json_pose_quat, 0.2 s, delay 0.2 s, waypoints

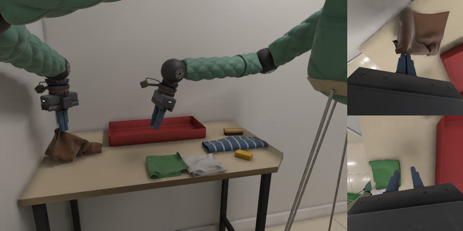R 647 194 133, 16 30 -94, 95 -31 6, 30. L 818 467 139, 0 0 -100, 28 -96 0, 1. Base. Camera -55 697 417, 73 -62 -28, -65 -76 0
{"right": {"position": [0.647, 0.194, 0.133], "rotation": [0.076, -0.795, -0.581, -0.156], "gripper": 0.030}, "left": {"position": [0.818, 0.467, 0.139], "rotation": [0.000, -0.990, -0.142, -0.001], "gripper": 0.001}, "base": [0.000, 0.000, 0.000]}

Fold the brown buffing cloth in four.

{"right": {"position": [0.647, 0.194, 0.134]}, "left": {"position": [0.793, 0.480, 0.142], "rotation": [0.000, -0.978, -0.210, -0.001]}}
